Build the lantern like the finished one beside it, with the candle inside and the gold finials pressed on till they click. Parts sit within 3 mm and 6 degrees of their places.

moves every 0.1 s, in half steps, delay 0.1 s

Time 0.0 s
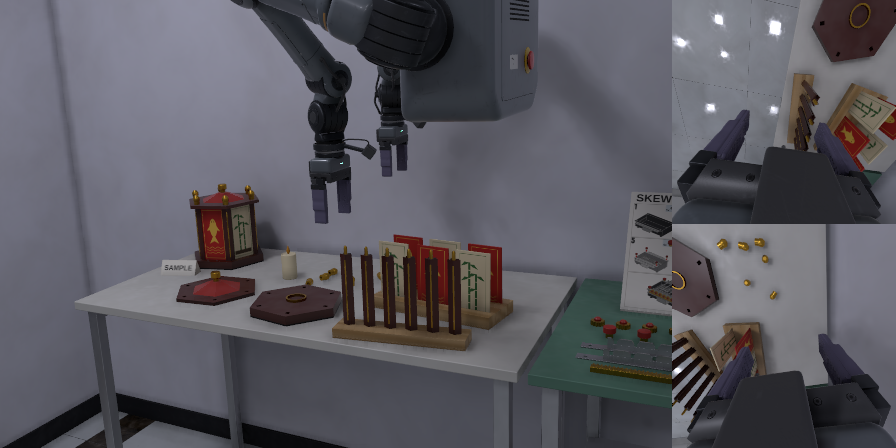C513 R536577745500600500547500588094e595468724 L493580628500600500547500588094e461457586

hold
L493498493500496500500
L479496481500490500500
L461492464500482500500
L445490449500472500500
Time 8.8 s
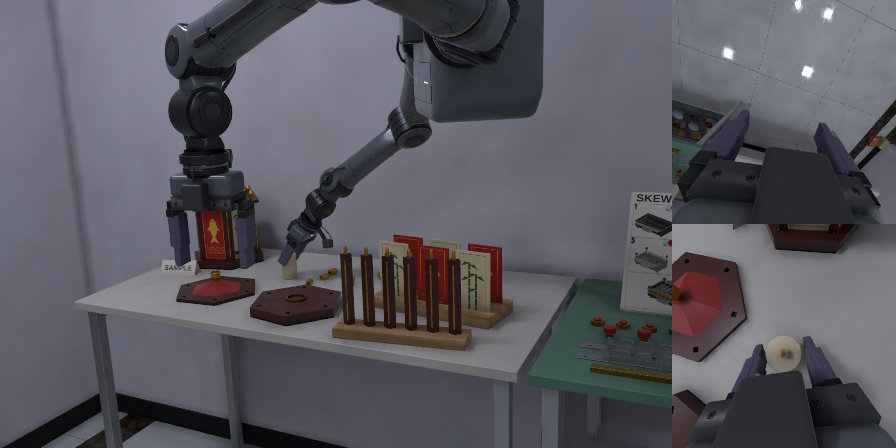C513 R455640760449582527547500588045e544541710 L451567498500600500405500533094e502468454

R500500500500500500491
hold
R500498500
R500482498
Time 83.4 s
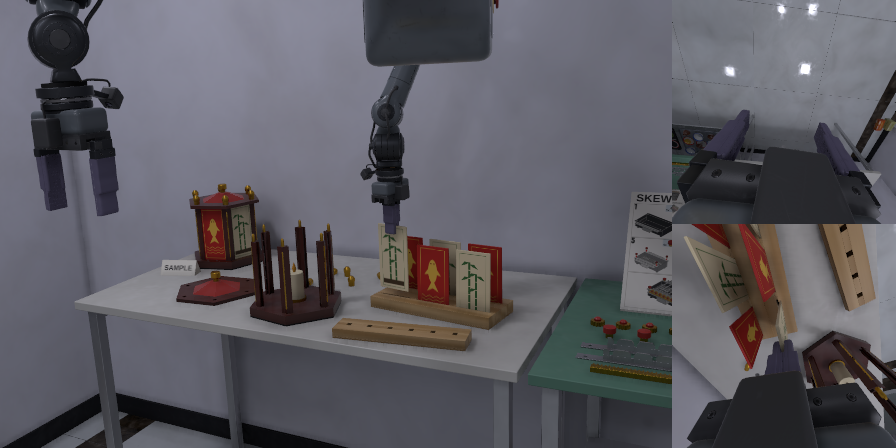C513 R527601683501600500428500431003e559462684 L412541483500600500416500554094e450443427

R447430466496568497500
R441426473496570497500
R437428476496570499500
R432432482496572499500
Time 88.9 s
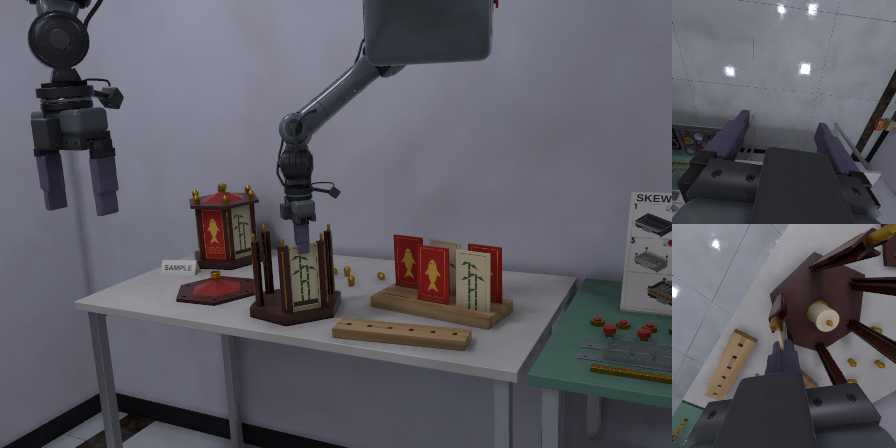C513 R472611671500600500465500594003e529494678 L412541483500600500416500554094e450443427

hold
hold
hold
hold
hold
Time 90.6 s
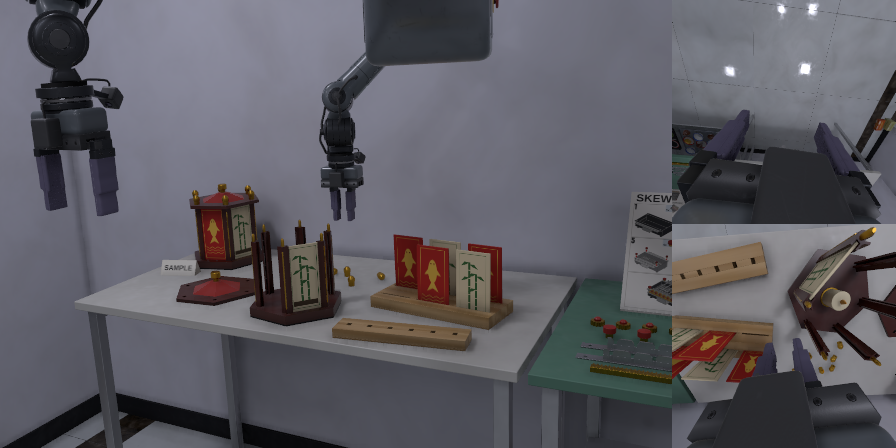C513 R504594684500600500402500522026e554467685 L412541483500600500416500554094e450443427

R593502538500422500500
R591506540500422500500
R589512540500422500500e525476496
R585520537500422500500
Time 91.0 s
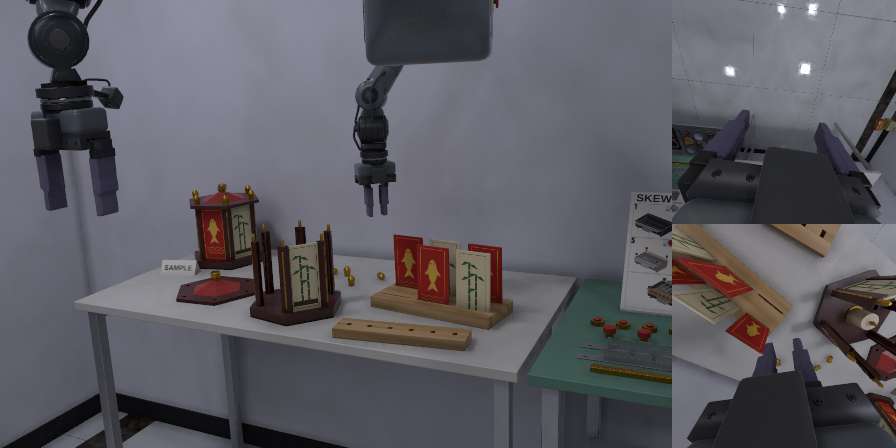C513 R525595693501600500407501463026e561459684 L412541483500600500416500554094e450443427

R574530531500428502500
R557542523500440500500
R534544513500460500500
R515538506500480500500
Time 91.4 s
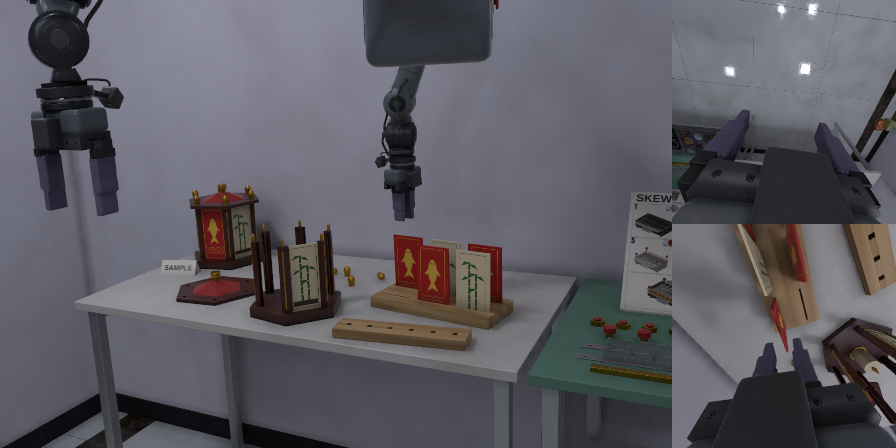C513 R539602699501600500436500423026e560462684 L412541483500600500416500554094e451443427

R506524503
R502510500
R500502500
hold
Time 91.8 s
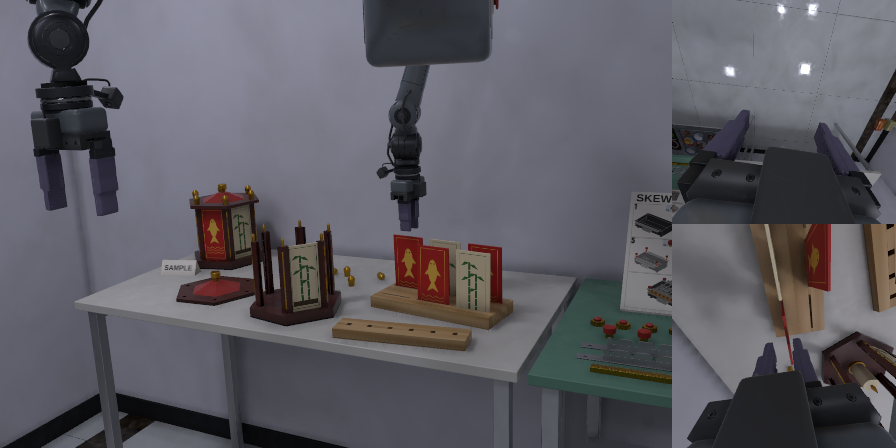C513 R541607700501600500440500420026e559465684 L412541483500600500416500554094e450443427

hold
hold
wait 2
R498512500
R498526500
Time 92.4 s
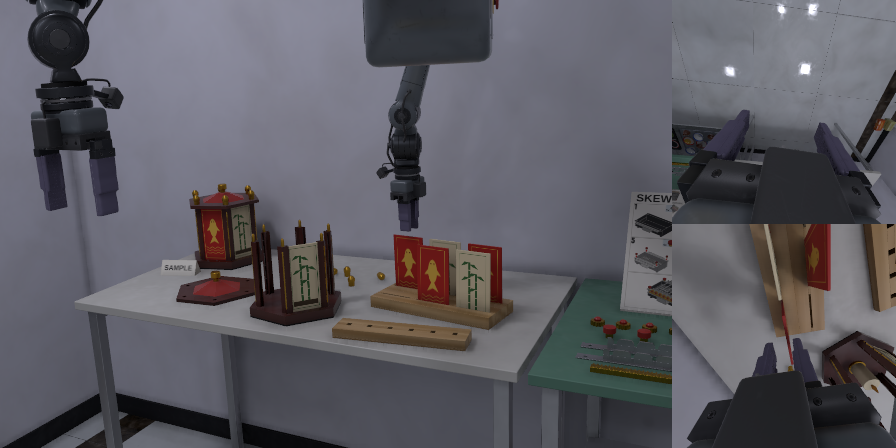C513 R540608700501600500440500420026e558466684 L412541483500600500416500554094e450443427

R498536498500500502500
R498536498
R498528500
R498518500
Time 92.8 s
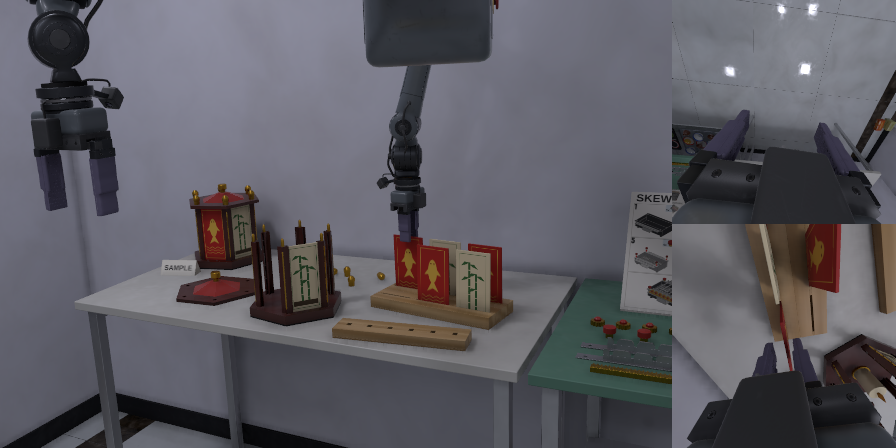C513 R540615700500600500440500420026e556473684 L412541483500600500416500554094e450443427

R500510500
hold
R500500500
hold
R500500500500500500493
hold
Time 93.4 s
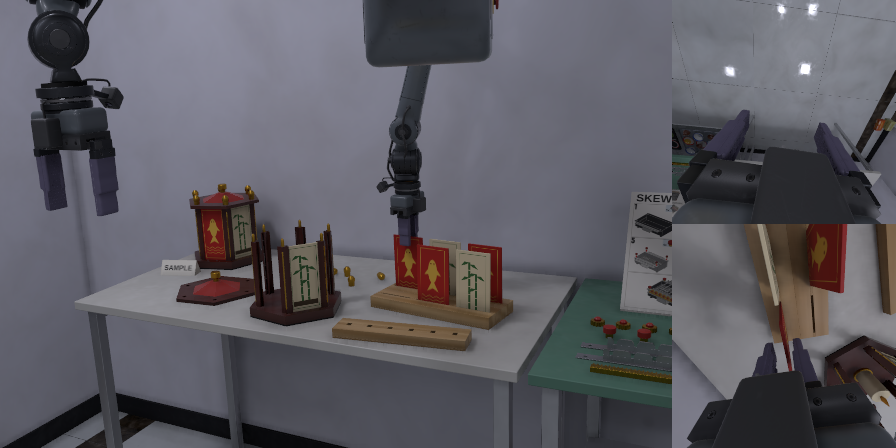C513 R540616700500600500440500420026e556474684 L412541483500600500416500554094e450443427

hold
hold
R500500500500500500493
hold
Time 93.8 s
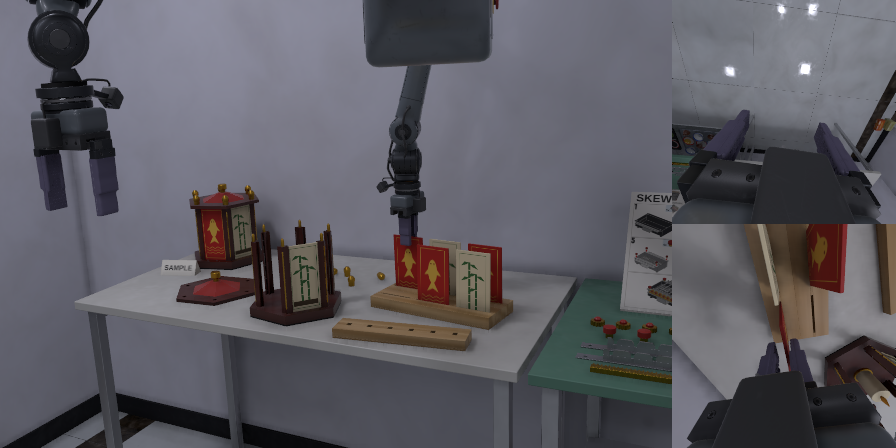C513 R540616700500600500440500420012e556474684 L412541483500600500416500554094e450443427

R500500500500500500496
hold
R500500500500500500497
hold
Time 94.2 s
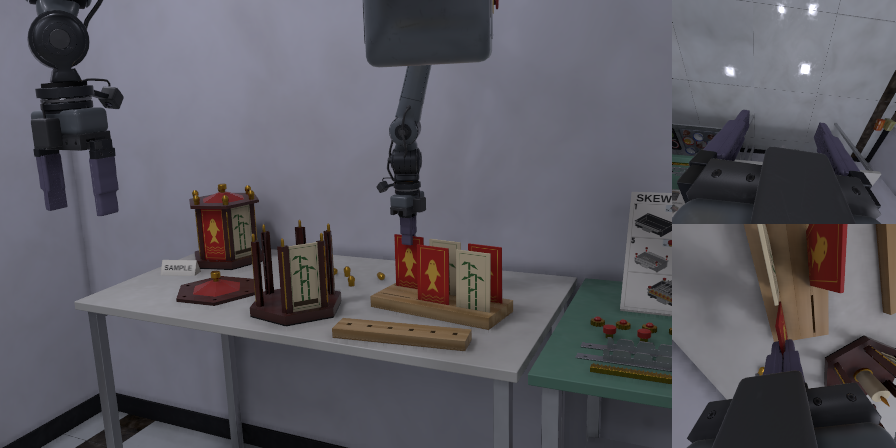C513 R540616700500600500440500420003e556474684 L412541483500600500416500554094e450443427

R500496500
R500480500
R500460500
R494446499500506500504
